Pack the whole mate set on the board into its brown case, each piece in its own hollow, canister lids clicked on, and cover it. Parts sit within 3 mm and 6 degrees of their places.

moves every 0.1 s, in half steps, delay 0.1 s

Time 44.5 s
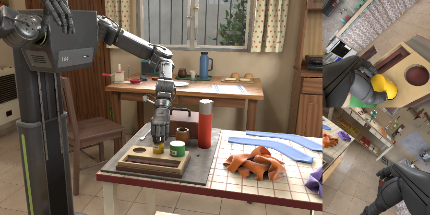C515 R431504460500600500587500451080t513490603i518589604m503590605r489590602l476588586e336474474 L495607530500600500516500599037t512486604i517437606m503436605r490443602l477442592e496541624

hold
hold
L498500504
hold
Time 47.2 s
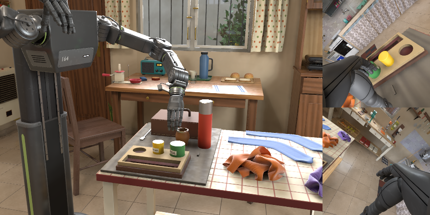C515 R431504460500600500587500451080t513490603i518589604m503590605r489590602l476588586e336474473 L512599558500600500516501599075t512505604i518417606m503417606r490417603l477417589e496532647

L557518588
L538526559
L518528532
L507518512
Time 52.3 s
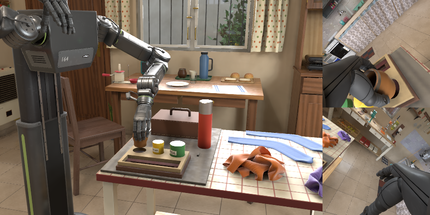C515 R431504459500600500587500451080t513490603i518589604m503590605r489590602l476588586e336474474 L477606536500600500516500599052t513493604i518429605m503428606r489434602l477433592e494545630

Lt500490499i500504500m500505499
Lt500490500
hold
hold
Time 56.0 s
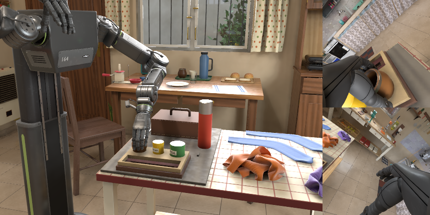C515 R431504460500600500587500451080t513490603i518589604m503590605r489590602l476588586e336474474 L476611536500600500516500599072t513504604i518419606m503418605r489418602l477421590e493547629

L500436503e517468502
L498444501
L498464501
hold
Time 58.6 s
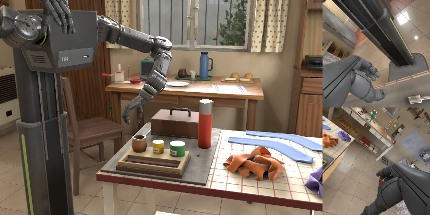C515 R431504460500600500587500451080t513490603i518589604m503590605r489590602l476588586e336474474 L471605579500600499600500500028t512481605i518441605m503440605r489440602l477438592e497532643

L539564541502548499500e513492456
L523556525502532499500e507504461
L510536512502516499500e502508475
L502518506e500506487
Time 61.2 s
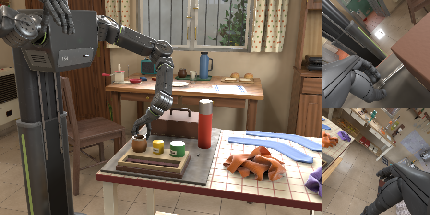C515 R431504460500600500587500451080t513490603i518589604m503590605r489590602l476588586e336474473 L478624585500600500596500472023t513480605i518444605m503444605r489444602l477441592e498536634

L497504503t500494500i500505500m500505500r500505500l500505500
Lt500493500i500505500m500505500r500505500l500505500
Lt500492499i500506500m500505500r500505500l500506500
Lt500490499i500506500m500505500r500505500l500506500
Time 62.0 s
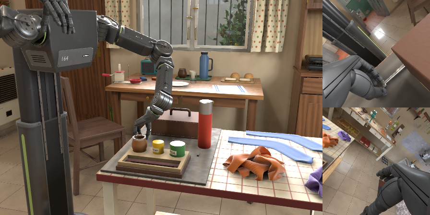C515 R431504460500600500587500451080t513490603i518589604m503590605r489590602l476588586e336474473 L478624585500600500596500472014t513478605i518452606m503452605r489457602l477455592e498536634

L498502504t501479494i499508497
L497486503500498500500i500509497m500504498
L499468496500490500500
L506450469498476501500t501482494m501506497
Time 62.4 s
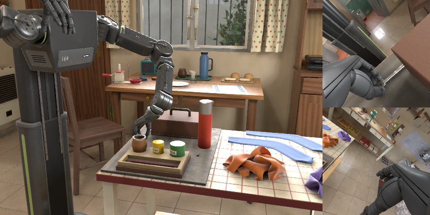C515 R431504460500600500587500451080t513490603i518589604m503590605r489590602l476588586e336474473 L477622585501600500596499473012t513476605i518451606m503451605r489457602l477456592e498535635

L514442442498460501500i499510496
L523440414500448500500e511480478
L526440399500442500500e512480467
L529440391500438500500e511482460
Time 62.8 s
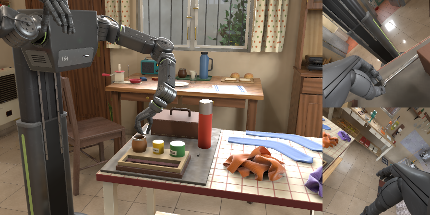C515 R431504460500600500587500451080t513490603i518589604m503590605r489590602l476588586e336474473 L481612573500600500600500500012t513475605i518451606m504451605r489458602l477456592e500531633

L531440389500438500500e510482458
L532440388498438501500
L532442388498438501500
L535446388497436500500
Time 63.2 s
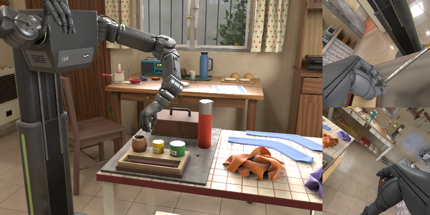C515 R431504460500600500587500451080t513490603i518589604m503590605r489590602l476588586e336474474 L487602553500600501593500536012t513475605i518451606m504451605r489458602l477456592e501528625

L537450387499436498500t502483495i499511496
L540454385499436498500e502482439
L541460383499436498500e499480433
L541472383499436498500e495484424
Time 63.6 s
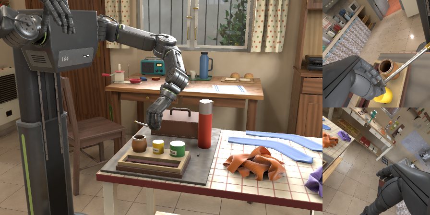C515 R431504460500600500587500451080t513490603i518589604m503590605r489590602l476588586e336474474 L493595536500600501577500564012t513475605i518451606m504451605r489458602l477456592e502527619

L541488383499438498500e488490419
L541514389499440498500
L538540399499444498500
L531572421497452497500
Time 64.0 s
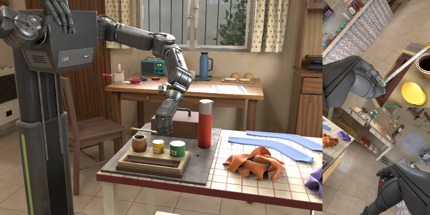C515 R431504459500600500587500451080t513490603i518589604m503590605r489590602l476588586e336474474 L501596514499600501545499589012t513476605i518451606m504451605r489458602l477456592e499526601

L523594443497462497500
L513600469497474497500
L505590488499484498500
L502560499
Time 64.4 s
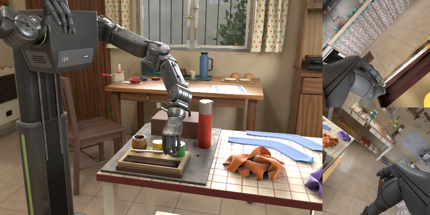C515 R431504459500600500587500451080t513490603i518589604m503590605r489590602l476588586e336474474 L504609506499600501529500596012t513476605i518451606m504451605r489458602l477456592e493534593

hold
hold
hold
L498498504499500498500
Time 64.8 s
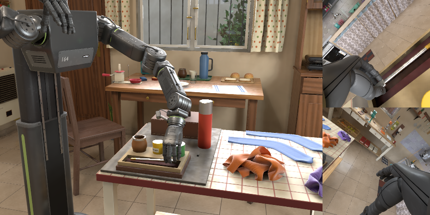C515 R431504460500600500587500451080t513490603i518589604m503590605r489590602l476588586e336474474 L505615506499600500527500596012t513476605i518451606m504451605r489458602l477456592e490539590

hold
hold
hold
L498500504493502501500
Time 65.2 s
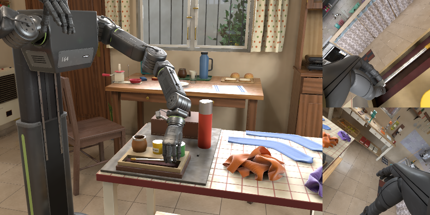C515 R431504460500600500587500451080t513490603i518589604m503590605r489590602l476588586e336474474 L504615506500600500527500596012t513476605i518451606m504451605r489458602l477456592e490539591

L498502504486504501500
L498502504478506502500
L499504506478506502500
L499508506
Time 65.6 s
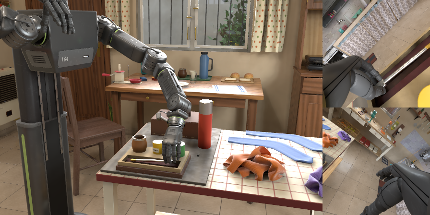C515 R431504460500600500587500451080t513490603i518589604m503590605r489590602l476588586e336474474 L504615506499600490530510595012t513476605i518451606m504451605r489458602l477456592e490542594

L498514504493502501500
L498516504
L497516503
Le493502488
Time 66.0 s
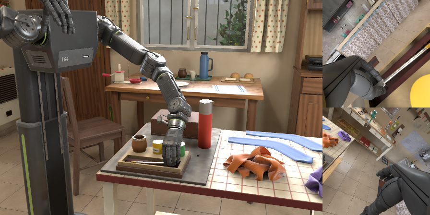C515 R431504459500600500587500451080t513490603i518589604m503590605r489590602l476588586e336474474 L504618506499599487531513594012t513476605i518451606m504451605r489458602l477456592e488545594

hold
hold
L500498503
hold
hold
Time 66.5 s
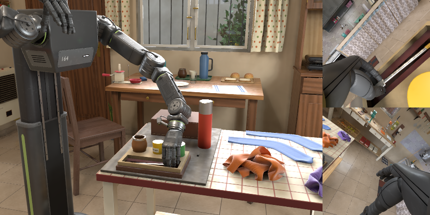C515 R431504460500600500587500451080t513490603i518589604m503590605r489590602l476588586e336474474 L504619506499599487531513594012t513476605i518451606m504451605r489458602l477456592e488545594

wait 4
Lt501491498i500506498m500503499
Lt501500500i500501500m500501500
Lt500501500i500499500m500499500r500499500l500499500
L498498504t500501500i500498500m500498500r500498500l500498500
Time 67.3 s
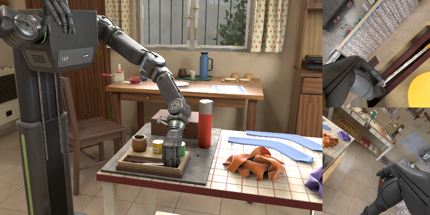C515 R431504459500600500587500451080t513490603i518589604m503590605r489590602l476588586e336474474 L504619506499599487531513594015t514477605i518450606m504450606r489458602l477456592e488545594

Lt500502500i500498500m500497500r500497500l500497500
Lt500503500i500497500m500497500r500496500l500496500
Lt500505500i500497500m500497500r500496500l500496500
L500498503
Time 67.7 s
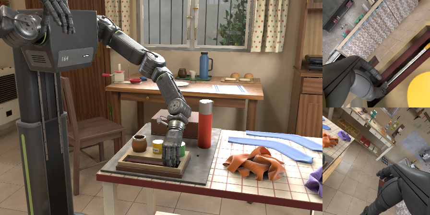C515 R431504460500600500587500451080t513490603i518589604m503590605r489590602l476588586e336474474 L504619506499599487531513594019t513478605i518447606m504447606r489454602l477453592e488545594

Lt500505500
hold
L498490504
L498476504t500502500
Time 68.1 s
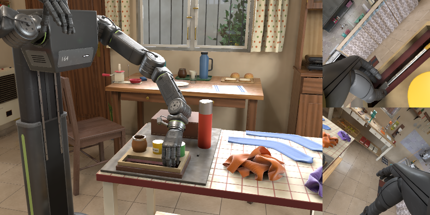C515 R431504459500600500587500451080t513490603i518589604m503590605r489590602l476588586e336474474 L504618506499599487531513594024t513482605i518445606m504446606r489452602l477451592e488545594

L498460504
L500450503t500499500i500498500m500499500r500498500l500498500
L500454503t500495500i500499500r500492500l500494500
Lt500494500i499500500
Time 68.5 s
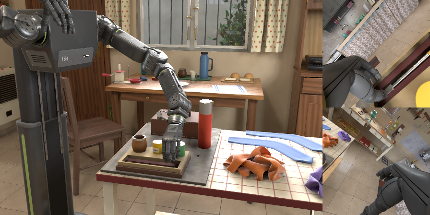C515 R431504460500600500587500451080t513490603i518589604m503590605r489590602l476588586e336474474 L504611506499599487531513594025t513482605i518444606m504445606r489449602l477448592e492540597

L498486504i499501499r500495500l500494500
hold
Lt499499500
hold
L498494504t499501499i500498500m500498499r500498500l500498500
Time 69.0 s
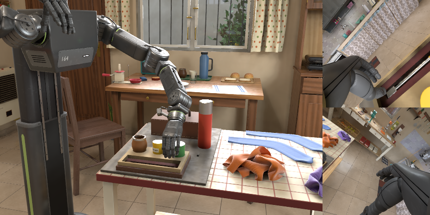C515 R431504460500600500587500451080t513490603i518589604m503590605r489590602l476588586e336474473 L504610506499599487531513594020t513477605i517445605m504445606r489444602l477442592e493539598

L498468507500498503500t500507499i500492500m500493499r500492500l500493500
L497442518501494504500t500513500i500487500m500487500r500489500l500489500e531452529
L494432546502488506500t500517500i500483500m500484500r500488500l500486500
L485440580504484507500t500518500i500483500m500483500r500485500l501487498
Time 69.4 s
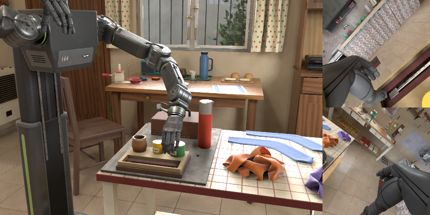C515 R431504459500600500587500451080t513490603i518589604m503590605r489590602l476588586e336474474 L504603509498599488528513595044t512489605i517432605m504432605r489434602l476431593e497533602

L479460613505478512500t500517500i500485500m500483500r500482500l500485495
L474480635506470516500t500512500i500490500r500486500e533432615
L476496644508458522500i500494500e524426607
L476506641509448529500e511446608
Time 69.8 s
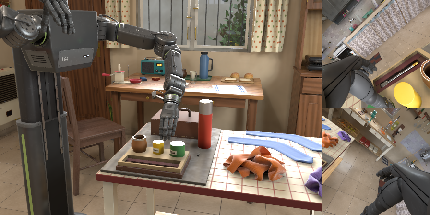C515 R431504460500600500587500451080t513490603i518589604m503590605r489590602l476588586e336474473 L500598529492599489510511599077t512506605i517416605m504416605r489416603l477418589e503520621

L478508624508440532500e494492616
L482508608507436533500e478534627
L490504591504434530500
L498502579502434527500
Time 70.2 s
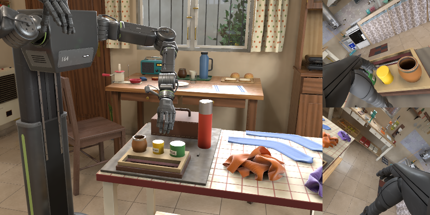C515 R431504460500600500587500451080t513490603i518589604m503590605r489590602l476588586e336474473 L497599548478597487473506596078t512506605i517415606m504416605r489415603l477418589e500522642

L505500569499432527500
L508498560496432524500
L512496555492432522500
L515492553491432520500
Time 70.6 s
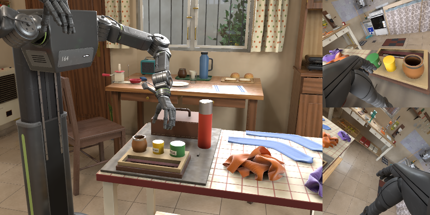C515 R431504460500600500587500451080t513490603i518589604m503590605r489590602l476588586e336474473 L497599558471593477441502581078t512506605i517415606m504416605r489415603l477417588e494528654

L521490550487432519500
L524488548483430517500
L531486544480432514500
L537482542476432512500
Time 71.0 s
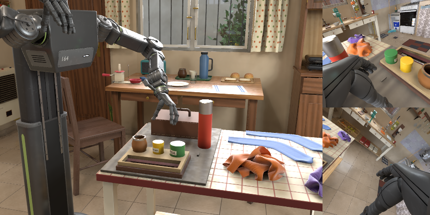C515 R431504460500600500587500451080t513490603i518589604m503590605r489590602l476588586e336474473 L502597566476587456411499546078t512506605i517415606m504415605r489415602l477417588e484534667

L546478540471434509500e468504537
L557476541467436507500
L577472543461440503500
L597468542457444501500
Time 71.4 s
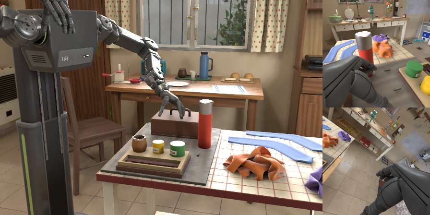C515 R431504460500600500587500451080t513490603i518589604m503590605r489590602l476588586e336474473 L512593573493576435401500510078t512506605i517415606m504415605r489415602l477417588e478534673

L615470543459454500500
L625476539462464498500
L618490530469476497500
L598506518477484498500
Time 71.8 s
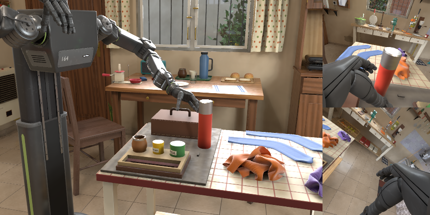C515 R431504460500600500587500451080t513490603i518589604m503590605r489590602l476588586e336474473 L532588579510559420401500487078t512506605i517415606m504415605r489415602l477417588e476535674

L564526499484490500500
L534542485490494500500e491562466
L512536483
L502520490
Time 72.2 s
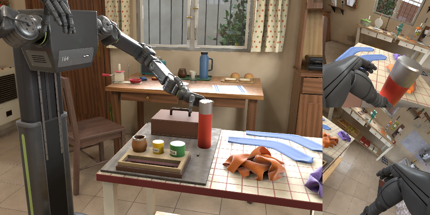C515 R431504460500600500587500451080t513490603i518589604m503590605r489590602l476588586e336474473 L541593578514553416401499483078t512506605i517415606m504415605r489415602l477417588e475544670

hold
hold
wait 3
L499500498
hold
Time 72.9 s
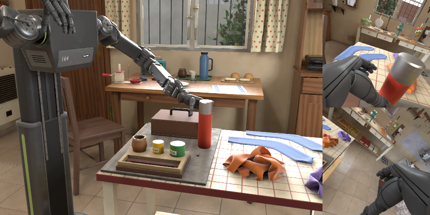C515 R431504460500600500587500451080t513490603i518589604m503590605r489590602l476588586e336474473 L541594578514553417401499483078t512506605i517415606m504415605r489415602l477417588e475545669

hold
hold
L501510486
L503520469
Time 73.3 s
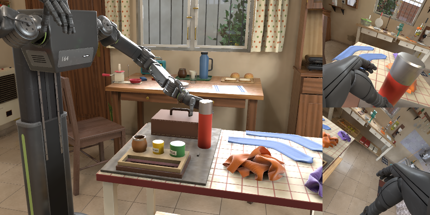C515 R431504460500600500587500451080t513490603i518589604m503590605r489590602l476588586e336474473 L542595577514553417401499483078t512506605i517415606m504415605r489415602l477417588e475546669

L506530454
L507532448
L506530451
L504526458
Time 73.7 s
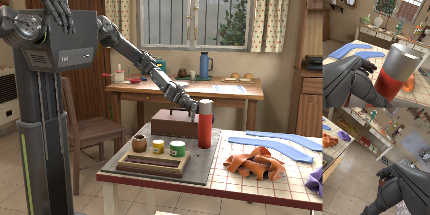C515 R431504460500600500587500451080t513490603i518589604m503590605r489590602l476588586e336474473 L543599570514553416401499483078t512506605i517415606m504415605r489415602l477417588e476550663

L502516475
hold
hold
L498498501
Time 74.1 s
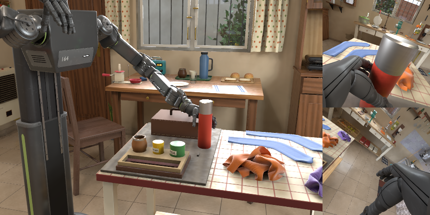C515 R431504460500600500587500451080t513490603i518589604m503590605r489590602l476588586e336474473 L544602565514553417401499483078t512506605i517415606m504415605r489415602l477417588e477555657

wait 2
Lt500495500i500505500m500506500r500505500l500505502
Lt500489500i500510500m500511500r500510500l500510503
Lt500489500i500511500m500512500r500511500l500511503
Lt500490499i500510499m500510500r500510500l500505501
Lt500497500i500503500m500505500r500504500l500501499
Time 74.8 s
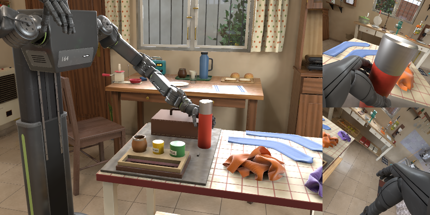C515 R431504460500600500587500451080t513490603i518589604m503590605r489590602l476588586e336474473 L544602565514553417401499483056t513495605i517426606m504427605r489426602l477430593e477554657

Lt500501500i500499500m500501500r500504500l499499498
Lt501485499i500506500m500503499r500504500l499499498
Lt502469495i500515499m500507499
Lt503459488i500521497m500511498
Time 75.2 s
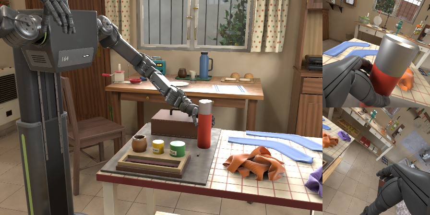C515 R431504460500600500587500451080t513490603i518589604m503590605r489590602l476588586e336474473 L544602565514553417401499483052t513493605i517428605m504428605r489431603l477431592e477555657

Lt503464490i500520497r501506499
L498490501t502467492m500513498r501506499l500503500
L498474501502502499500t501473494i499516498m500511498r500505499
L493462495506508495500t500479497i499513499m500508499r500503500
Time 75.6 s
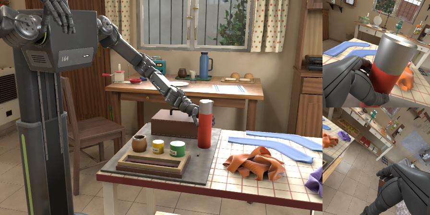C515 R431504460500600500587500451080t513490603i518589604m503590605r489590602l476588586e336474473 L544602565514553417401500483050t513491605i518429605m503429605r490432602l477432591e477554658

L486460486514518489500t500485498i500509499m501506499r500502500
L473464473523530484500t500489499i500507500m501505500
L464464462529538479500t500491499i500505500m501504500r500501500
L457464457534542475500m500505500
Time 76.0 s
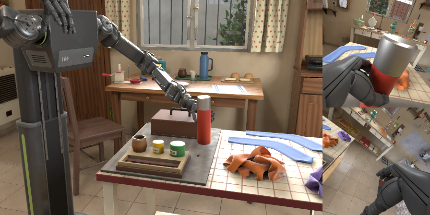C515 R431504460500600500587500451080t513490603i518589604m503590605r489590602l476588586e336474473 L541596562509560421400507495051t512493605i517429605m504429605r489432602l477434591e482547659

L454464457534544475500t501485499i500508500m500506499r500502500
L454466457534544472500t502478497i500511499m500508499e543444483
L456468459533546471500t502476497i500512499r501503499
L456470459531546469500
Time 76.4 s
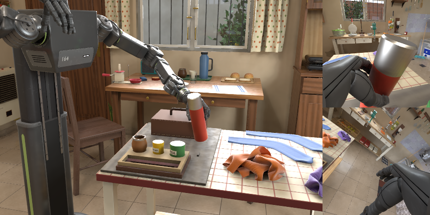C515 R431504460500600500587500451080t513490603i518589604m503590605r489590602l476588586e336474473 L533591554500575433405520522051t512492604i518429605m503429605r489432602l477434591e489539656

L454472460530546470500t502478497
L454476460530544470500i500511499r500502500
L454478460529544469500
L454482460529544466500t502480497i499510499
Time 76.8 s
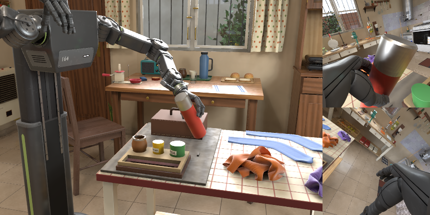C515 R431504460500600500587500451080t513490603i518589604m503590605r489590602l476588586e336474473 L527587548499585447417529548051t512492605i518429605m503429605r490432602l477434591e493533653

L453486458528544464500
L453488458528544464500e529458447
L449492457526544466500t501481498m500506499
L449494457526544466500t500482498i500509499
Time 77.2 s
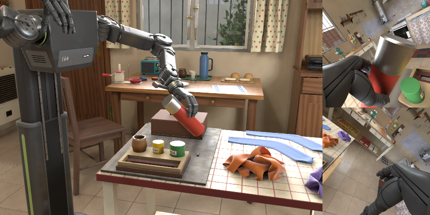C515 R431504460500600500587500451080t513490603i518589604m503590605r489590602l476588586e336474473 L518585540506593463442533575051t513492604i517429605m503429605r489433602l477434591e499525643

L446500454526544466500t500483498
L445504452526544463500t499484498i500508499
L441508447526544463500i500508500
L439514444524542463500t499485499m501505499r500501500e511476406
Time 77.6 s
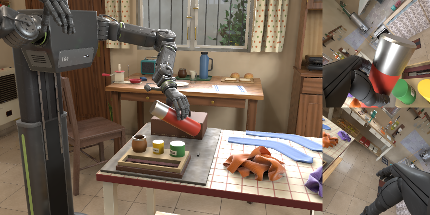C515 R431504460500600500587500451080t513490603i518589604m503590605r489590602l476588586e336474473 L510586532518595476471529591051t513493604i517429605m503429605r489433602l477434591e503520631

L433520441524542463500t500484499e506478400
L431530438524542463500t500482498i500509499m501506499e497486386
L427540433525542461500t500479497i500510499r500502500e488492378
L430554433524542463500t500477497i499511499m500507499e478502376
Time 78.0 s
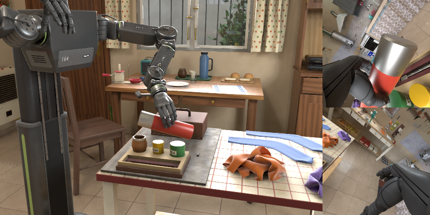C515 R431504460500600500587500451080t513490603i518589604m503590605r489590602l476588586e336474473 L500590522534593483500518598051t513493605i518429605m504429605r489433602l477434591e503517613

L436568438522540464500t500478497e469518383
L451578453517532470500t500479497e466540411
L468580474512522480500e469562450
L484566493507512489500
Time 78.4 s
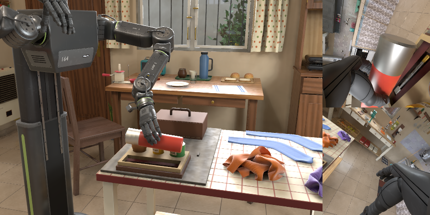C515 R431504459500600500587500451080t513490603i518589604m503590605r489590602l476588586e336474473 L490603511549586486524502597051t513492605i517429605m503429605r489433602l477434591e498523596

L494538502t500480498i500510500
L498514504
Li500510499
Lt499478497i500512499
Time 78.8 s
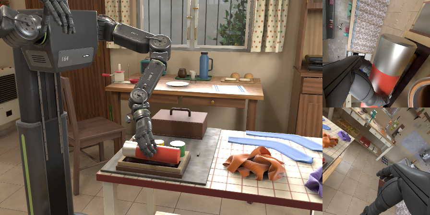C515 R431504460500600500587500451080t513490603i518589604m503590605r489590602l476588586e336474473 L489609511551585486527499596051t513492605i518429606m503429605r489433602l477434591e497528596

Lt500476496i500513499m500508499r500503500
hold
hold
Lt499477496
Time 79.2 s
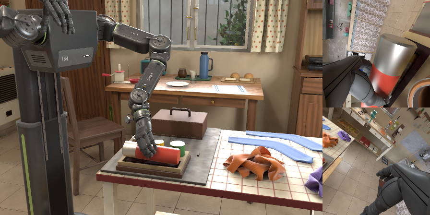C515 R431504459500600500587500451080t513490603i518589604m503590605r489590602l476588586e336474473 L489609510551585486527499596050t513492605i518429606m503429606r489433602l477434591e497528596

L499496506t499479497i499511499
Lt499481497m501507498r501502500
Li499510499
Lt499482498
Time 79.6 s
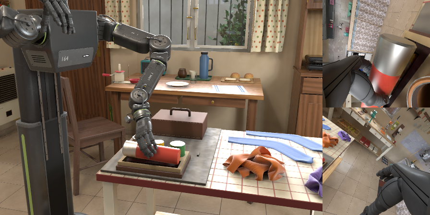C515 R431504459500600500587500451080t513490603i518589604m503590605r489590602l476588586e336474473 L490609511551585486527499596051t513492605i518429606m504429605r490433602l477434591e497528596

Lt499482498m500506499
Lt499481497
L500498503499500498500t500479497i499511499m500507499
L498500501498500494500
L498504501497500490500
L497510500t499481497i500510499
